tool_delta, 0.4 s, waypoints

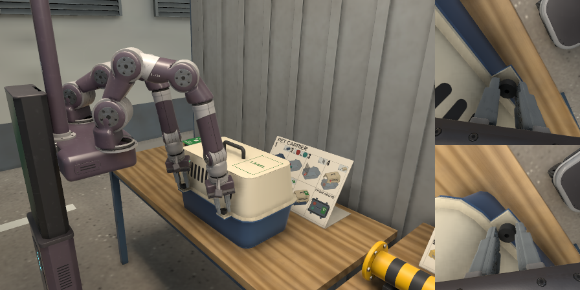R 18 613 1044, 13 98 15, -98 15 -16, 25. L -144 614 1247, 15 98 13, -98 14 11, 25. Base. Camera 780, 0 33 94, 100 0 0

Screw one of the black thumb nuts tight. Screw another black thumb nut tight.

R499499500501498602490 L500500501500500601491
